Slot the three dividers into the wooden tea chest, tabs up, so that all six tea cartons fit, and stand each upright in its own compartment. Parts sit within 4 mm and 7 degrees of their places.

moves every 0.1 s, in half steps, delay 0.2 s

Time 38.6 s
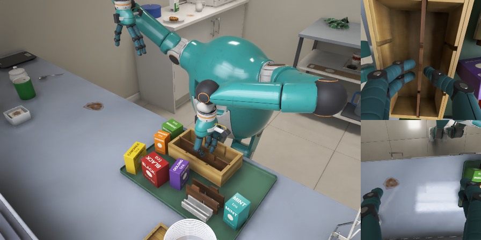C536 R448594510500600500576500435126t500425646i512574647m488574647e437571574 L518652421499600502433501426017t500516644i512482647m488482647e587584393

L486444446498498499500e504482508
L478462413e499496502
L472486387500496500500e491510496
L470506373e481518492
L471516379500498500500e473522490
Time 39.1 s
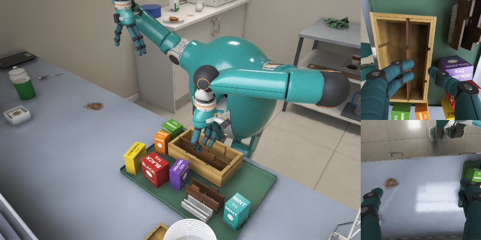C536 R448594510500600500576500435126t500425646i512574647m488574647e437571574 L515638410499600500433500426023t500521645i512481647m488481647e588581394

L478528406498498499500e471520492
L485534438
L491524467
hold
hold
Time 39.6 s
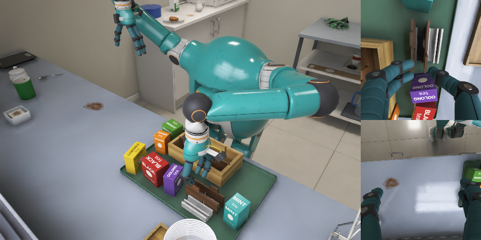C536 R448594510500600500576500435126t500425646i512574647m488574647e437571574 L508643382500600501435501424023t500521645i512481647m488481647e582586392

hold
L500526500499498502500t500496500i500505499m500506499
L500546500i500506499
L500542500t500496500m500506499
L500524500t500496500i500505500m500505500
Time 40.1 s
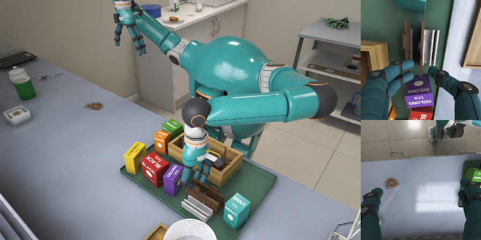C536 R448593510500600500576500435126t500425646i512574647m488574647e437571574 L507646381499600500435499424022t500520645i512481647m488481647e582587391

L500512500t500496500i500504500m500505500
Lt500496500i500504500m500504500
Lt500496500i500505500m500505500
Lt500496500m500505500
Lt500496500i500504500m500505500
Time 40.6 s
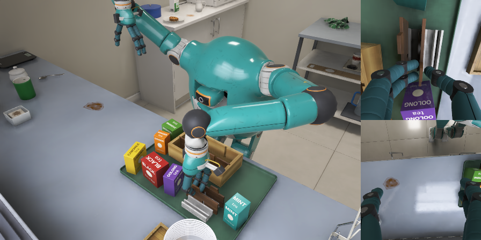C536 R448594510500600500576500435126t500425646i512574647m488574647e437571574 L507652381499600500436499423008t500514645i512489646m488489646e582590391

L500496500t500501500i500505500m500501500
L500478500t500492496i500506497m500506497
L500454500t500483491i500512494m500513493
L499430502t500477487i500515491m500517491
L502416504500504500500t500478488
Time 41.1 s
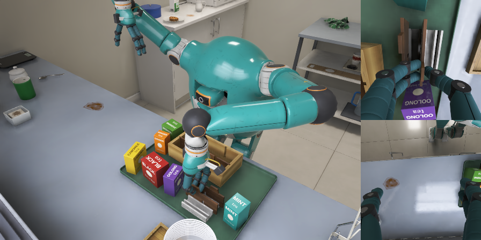C536 R448594510500600500576500435126t500425646i512574647m488574647e437571574 L507650381499600500436500423002t500512646i512493647m488493647e582589391

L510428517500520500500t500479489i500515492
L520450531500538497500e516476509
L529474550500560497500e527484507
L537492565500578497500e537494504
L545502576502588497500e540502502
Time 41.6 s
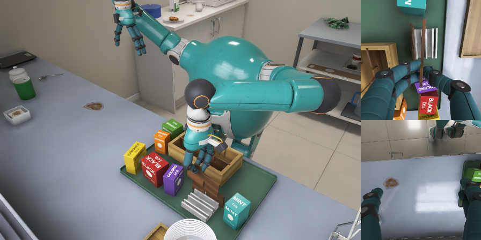C536 R448594510500600500576500435126t500425646i512574647m488574647e437571574 L509632385499600500425499434000t500510644i512493646m488494646e584583393

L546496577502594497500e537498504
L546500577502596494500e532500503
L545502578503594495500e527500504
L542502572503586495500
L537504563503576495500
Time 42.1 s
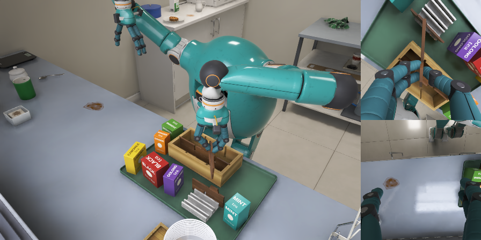C536 R448593510500600500576500435126t500425646i512574647m488574647e437571574 L522631404502600499401502511000t500510644i512493646m488494646e594582394

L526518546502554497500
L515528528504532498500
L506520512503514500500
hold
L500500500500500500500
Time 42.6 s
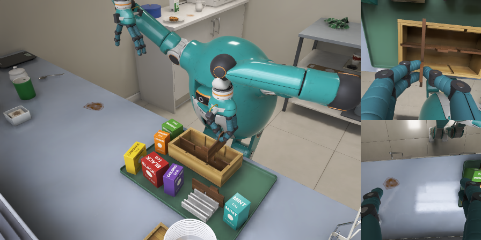C536 R448594510500600500576500435126t500425646i512574647m488574647e437571574 L530635419504600498425504566000t500510644i512493646m488494646e598583394

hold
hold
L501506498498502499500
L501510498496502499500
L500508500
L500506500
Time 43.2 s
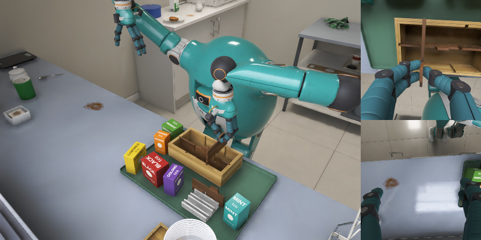C536 R448594510500600500576500435126t500425646i512574647m488574647e437571574 L531636419505600498427505568000t500510644i512493646m488494646e598583394

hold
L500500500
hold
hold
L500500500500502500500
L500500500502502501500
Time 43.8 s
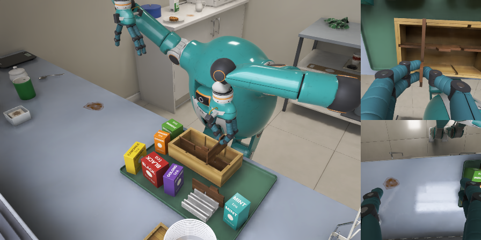C536 R448594510500600500576500435126t500425646i512574647m488574647e437571574 L531638419505600497427506568000t500510644i512493646m488494646e598584394

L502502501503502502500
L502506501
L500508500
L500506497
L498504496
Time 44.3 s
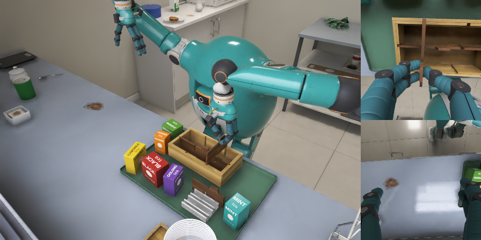C536 R448594510500600500576500435126t500425646i512574647m488574647e437571574 L531638419504600498428504569000t500510644i512493646m488494646e599584394

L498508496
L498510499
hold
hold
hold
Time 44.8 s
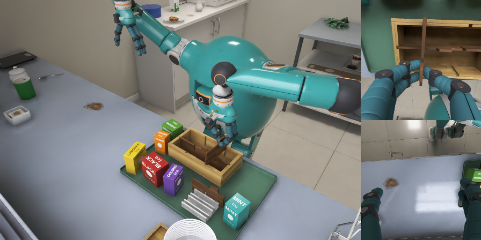C536 R448594510500600500576500435126t500425646i512574647m488574647e437571574 L531640419504600498428504569000t500510644i512494645m488493646e599585394

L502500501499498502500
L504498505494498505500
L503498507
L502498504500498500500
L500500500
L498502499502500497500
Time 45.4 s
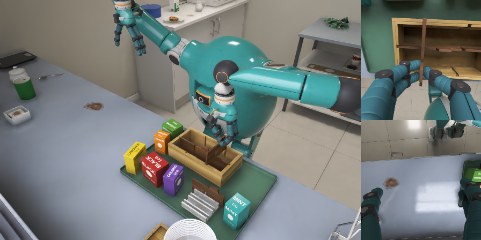C536 R448594510500600500576500435126t500425646i512574647m488574647e437571574 L531640420501600495427504568000t500510644i512493645m488493646e600585394

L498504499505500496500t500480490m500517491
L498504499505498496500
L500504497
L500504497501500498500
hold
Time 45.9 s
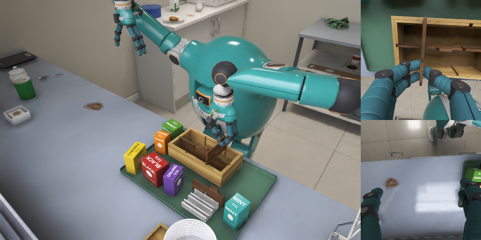C536 R448594510500600500576500435126t500425646i512574647m488574647e437571574 L531640420504600498426504567000t500510644i512494645m488493646e599585394

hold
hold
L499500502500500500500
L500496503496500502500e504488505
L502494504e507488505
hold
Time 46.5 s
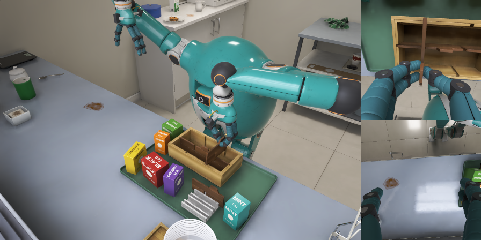C536 R448594510500600500576500435126t500425646i512574647m488574647e437571574 L531640419504600498426504567000t500510644i512494645m488493646e598585394

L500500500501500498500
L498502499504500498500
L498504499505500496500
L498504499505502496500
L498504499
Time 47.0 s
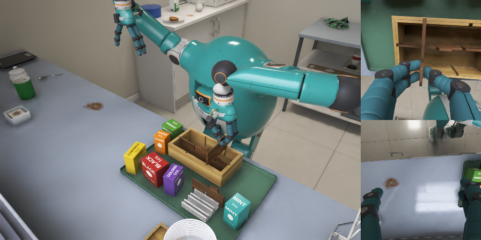C536 R448594510500600500576500435126t500425646i512574647m488574647e437571574 L531640420504600497426505567000t500510644i512493646m488493646e599584394

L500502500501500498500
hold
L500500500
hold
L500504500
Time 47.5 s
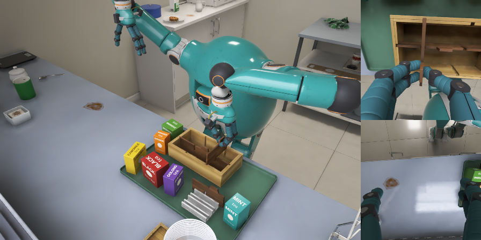C536 R448594510500600500576500435126t500425646i512574647m488574647e437571574 L531640419506600499427505568000t500510644i512493646m488494646e598584394

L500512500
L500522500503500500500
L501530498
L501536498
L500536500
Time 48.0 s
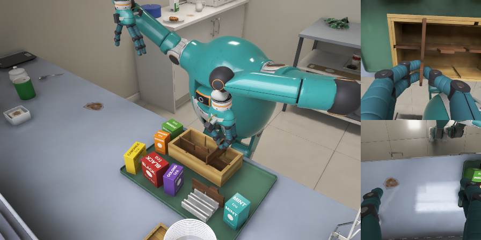C536 R448594510500600500576500435126t500425646i512574647m488574647e437571574 L531644419506600501427504568000t500510644i512493646m488494646e598585393

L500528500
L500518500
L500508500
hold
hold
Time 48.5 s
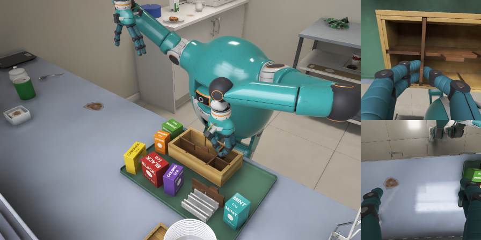C536 R448594510500600500576500435126t500425646i512574647m488574647e437571574 L531651419506600501427504568000t500510644i512493646m488494646e597589392

L500502500t500490496i500508497m500509496
Lt500501500i500501500m500501500
Lt500501500i500499500m500498500
Lt500502500i500497500m500497500
L500500500t500503500i500496500m500496500
L500494500t500508500i500491500m500490500
L500478500t500509500i500491500m500490500
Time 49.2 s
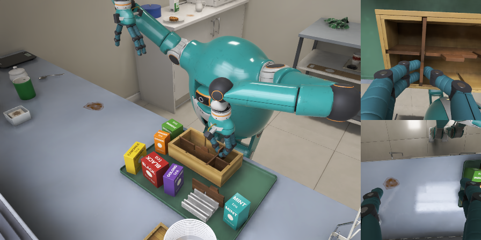C536 R448594510500600500576500435126t500425646i512574647m488574647e437571574 L531651419506600501427504568003t500512645i512492646m488491646e597589392

L500462497500502500500t500506500
L496456488500514500500
L492462473500530500500
L487478452502552501500i500499500e503496502
L483494434503572500500
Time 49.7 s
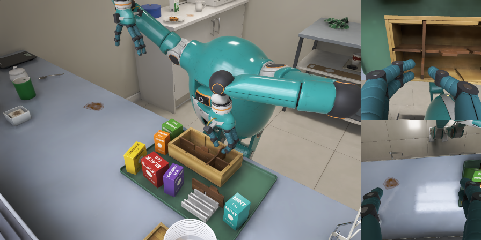C536 R448593510500600500576500435126t500425646i512574647m488574647e437571574 L530644418506600500430504571022t500521645i512482646m488481646e598587393

L483500424503584500500
L481500420503592502500
L480500417504594505500
L480502417504594505500e493512495
L483502424502586504500
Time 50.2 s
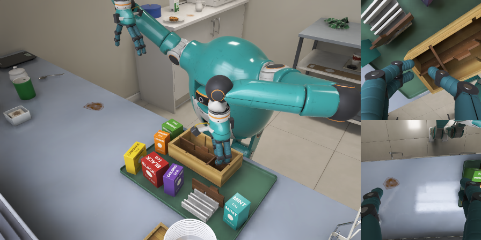C536 R448594510500600500576500435126t500425646i512574647m488574647e437571574 L526641400505600499490501599023t500521645i512481646m488481646e597589392

L484502432500576503500
L489510453500556503500
L494518471500534503500
L496514488499516502500
L500504497500506500500
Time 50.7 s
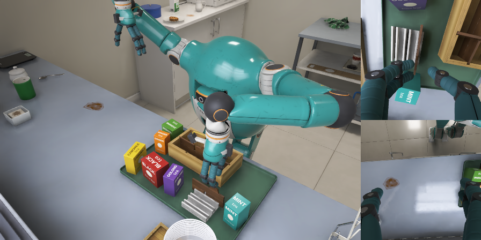C536 R448594510500600500576500435126t500425646i512574647m488574647e437571574 L521642381501600500559500581023t500521645i512481646m488481646e594593390

L500500500
hold
L500504500t500497500i500503500m500504500
L500524500t500496500i500504500m500505500
L500544500499498502500
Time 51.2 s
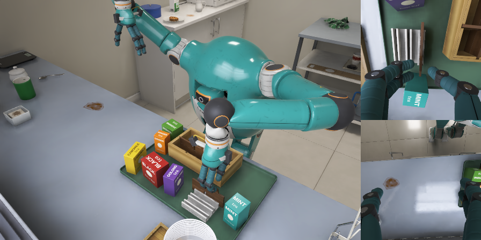C536 R448594510500600500576500435126t500425646i512574647m488574647e437571574 L520644380500600500565500576023t500521645i512481646m488481646e594594390

L500540500t500496500i500504500m500505500
L500524500t500496500i500504500m500505500
Lt500496500m500505500
L500502500t500496500i500504500m500505500
L500500500t500496500i500504500m500505500
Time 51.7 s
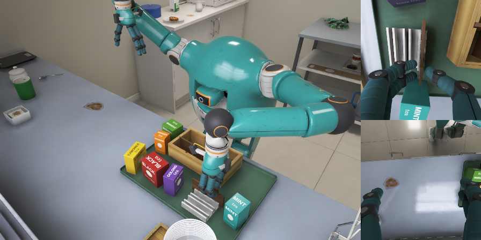C536 R448594510500600500576500435126t500425646i512574647m488574647e437571574 L520652380500600500564500577011t500515645i512486646m488487647e595597390

Lt500496500m500505500
Lt500496501i500504501m500505500
L500496500t500501500i500504500m500500499
L500478500i500505500m500500499
L500454500t500490495i500505497m500508496
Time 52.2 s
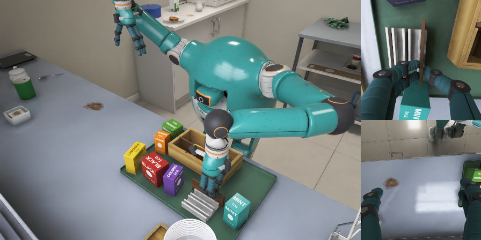C536 R448594510500600500576500435126t500425646i512574647m488574647e437571574 L520652380500600500564501576002t500511646i512491647m488492647e595597389

L500426500t500481491i500510495m500515494
L499412504500496500500t500475486i500515491m500519491e490464510
L497420522501480498500t500477487i500516491
L494438547500462497500t500478488m500519491
L489468575497442498500e492456514
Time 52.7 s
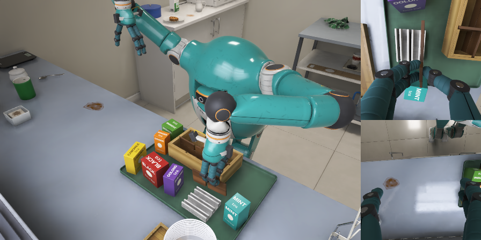C536 R448593510500600500576500435126t500425646i512574647m488574647e437570574 L520638380499600500563501577000t500509645i512492646m488493646e594592391

L486488596497424498500e493450517
L488496607498412499500e486464512
L487498608498410499500e476470510
L487502608498410499500
L485500607497412500500
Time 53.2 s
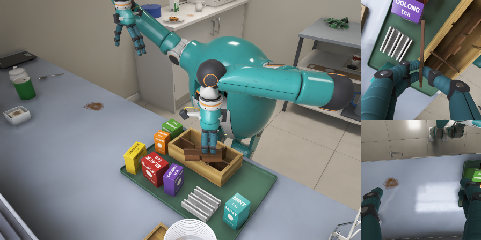C536 R448593510500600500576500435126t500425646i512574647m488574647e437571574 L518629401502600498510502599000t500509645i512493646m488493647e591581394

L487504601496418499500
L489514588498426499500e457470516
L492524563498446499500
L495532535499470502500
L500530514500486500500
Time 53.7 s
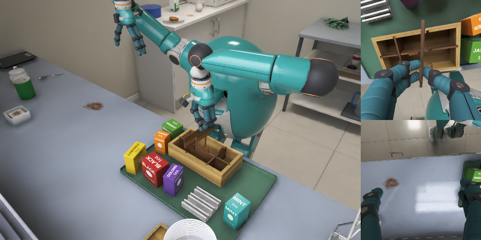C536 R448594510500600500576500435126t500425646i512574647m488574647e437571574 L515630429504600497437505578000t500509645i512493646m488493647e580573398

L500514503
hold
L500500500502500501500
L500500500
hold
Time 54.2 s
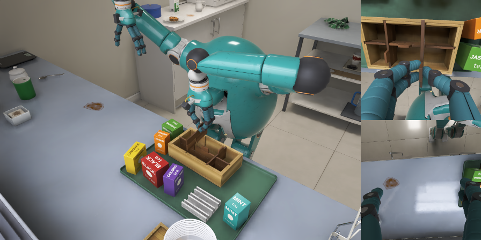C536 R448594510500600500576500435126t500425646i512574647m488574647e437571574 L515636434505600497426506567000t500509645i512493646m488493647e576573398

L500502500497502500500
L500506500493504503500t500479489i500516492m500520490
L500508500493506503500
L500506500
L500504500
